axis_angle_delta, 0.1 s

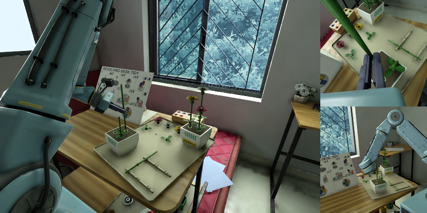R 466 168 961, 51 -70 -50, -81 -59 1, 4. Camera 42 -266 1232, 79 47 -40, 52 -86 0

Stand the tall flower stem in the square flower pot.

position: 0.1 0.0 -1.5; rotation: -0.11 0.64 -0.76 0.5; gripper: 0.1
